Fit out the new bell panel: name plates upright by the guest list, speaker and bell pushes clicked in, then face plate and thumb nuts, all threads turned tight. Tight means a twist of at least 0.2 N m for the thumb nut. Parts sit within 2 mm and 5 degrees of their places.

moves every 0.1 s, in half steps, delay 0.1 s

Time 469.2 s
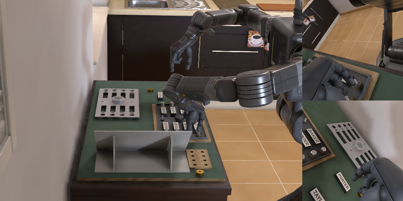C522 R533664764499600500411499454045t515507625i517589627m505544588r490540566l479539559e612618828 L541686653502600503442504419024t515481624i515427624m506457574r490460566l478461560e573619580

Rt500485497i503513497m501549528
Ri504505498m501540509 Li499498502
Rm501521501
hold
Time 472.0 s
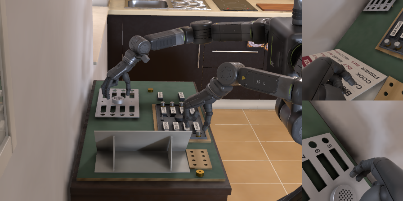C522 R468685735501600500409501458074t515502624i524591625m506591625r490540566l479539559e557629785 L538664614500600500592500461025t515481624i515426625m506457574r490460566l478461560e622614555

hold
R504498502 L502498504
R504498504 L504498504
L504498504
hold
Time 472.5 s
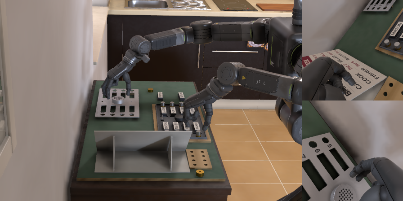C522 R468685735501600500409501459074t515502624i524591625m506591625r490540566l479539559e557629786 L538664614500600500592500461025t515481624i515426625m506457574r490460566l478461560e622614555

hold
R504510500t500504500i500497500m500497500
R504522500500500502500t500506500i500495500m500495500
R504524500m500495500
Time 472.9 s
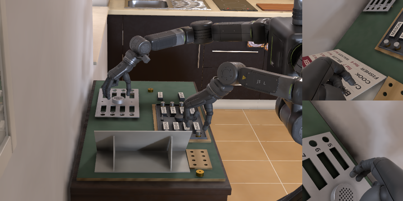C522 R469686735501600500409501459071t515504624i523589625m506590625r490540566l479539559e557630786 L539664614500600500592500461025t515481624i515426625m506457574r490460566l478461560e622614555

R502514500t500505500i500495500m500495500
R502506500t500505500i500495500m500495500
Rt500505500i500495500m500495500
Rt500505500i500495500m500495500
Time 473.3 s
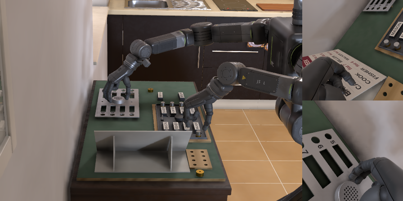C522 R469690735500600500409500459058t515511624i523583625m506584625r490540566l479539559e557632785 L539664614500600500592500461025t515481624i515426625m506457574r490460566l478461560e622614555

R502498502t500504500i500495500m500495500
Rt500504500i500495500m500495500
Rt500504500i500495500m500495500
Rt500499500i500498500m500495500
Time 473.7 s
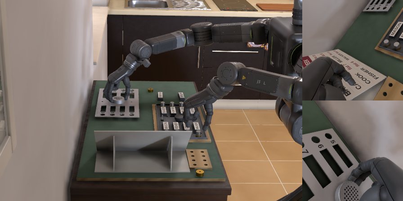C522 R469690735500600500409500459048t515514624i524577625m506578625r490540566l479539559e557632785 L539664614500600500592500461025t515481624i515426625m506457574r490460566l478461560e622614555

Rt501509499i500496499m500496499r500500499l500500499
Rt501521496i499491498m500492497r500500497l501500498
Rt502531493i499487498m500488496l501500497
Rt502529493r500500497
R502494502t502529493i499485497m500486496r500500497l501500497
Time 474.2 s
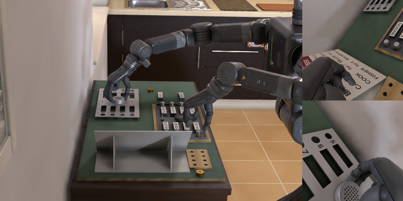C522 R469690735500600500409500459045t515517624i524576625m506576625r490540563l479539557e557632786 L539664614500600500592500461025t515481624i515426625m506457574r490460566l478461560e622614555

R502484500r500500497
R504470498r500500497l500500498e500480504
R517448491t502529493r500500497l500500498
R535434480
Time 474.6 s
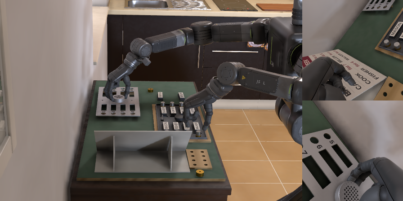C522 R469687735500600500409500458045t515517624i524575625m507576625r490540560l479539554e557630786 L538664614500600500592500461025t515481624i515426625m506457574r490460566l478461560e622614555

R558440465r500501498l500501498
R575456454
R585478447
R585488445r499501499l500501499e509492517
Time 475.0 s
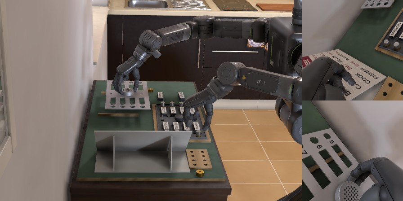C522 R480677727499600500409500459045t515517624i524575625m507576625r491541558l479540552e560625791 L539664614500600500592500461025t515481624i515426625m506457574r490460566l478461560e622614555

R587494445e505494510
R587496445e502496504
R587498445t503529493r500501499l500501499e498500498
R587496445e494502492
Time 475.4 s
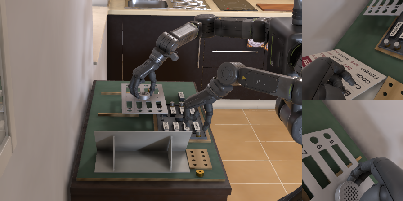C522 R497677716499600500409500459045t515517624i524575625m507576625r490542557l478541552e561624793 L539664614500600500592500461025t515481624i515426625m506457574r490460566l478461560e622614555

R587496445e493502488
R587496445e489504481
R587498445e485506473
R585500447e484508469
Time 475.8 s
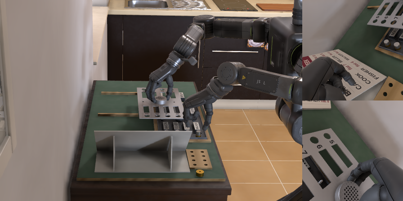C522 R514677704499600500409499459045t515517624i524575625m507576625r490542556l478542551e560625791 L539664614500600500592500461025t515481624i515426625m506457574r490460566l478461560e622614555

R581506448e482510463
R573514456e484514463
R552520469e489520475
R529520484e495516484
